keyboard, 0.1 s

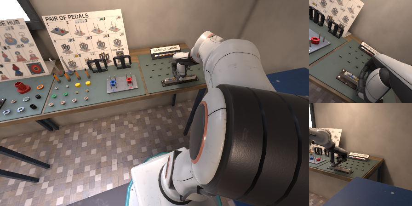R 117 482 568, -6 100 3, -23 -5 97, 0, tips 24 56 152, 27 74 154, 9 62 98, -14 58 87, -30 57 78. Base. Camera 510, -1 78 63, 100 1 0

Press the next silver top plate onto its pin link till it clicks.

> r7 thumb 0 -1 1 middle 0 -1 1 little -1 0 1
